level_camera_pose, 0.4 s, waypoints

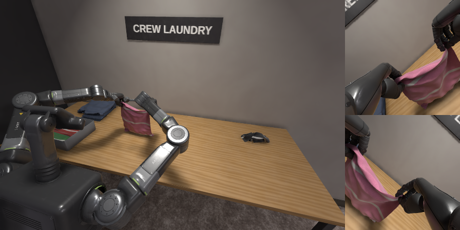R -148 498 918, 3 95 31, 9 -31 95, 0, tips 19 50 120, 31 56 126, 4 50 123, -12 48 122, -28 50 110. L -331 492 961, 13 95 28, -41 31 -86, 0, tips 12 -50 120, 21 -52 125, 3 -56 126, -13 -48 122, -27 -51 109. Base. Camera 733, 1 50 87, 100 -2 0
R463625480503595531509469595000t500500500i500500500m500500500r500500500l500500500 L417623490513595528459531414000t500500500i500500500m500500500r500500500l500500500 B500500500

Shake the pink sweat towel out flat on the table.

R460630469502597526510474596000t500521488i488480491m501495497l500501500 L415629480511597523459526413000t508478488i498517491m501510494l500501500
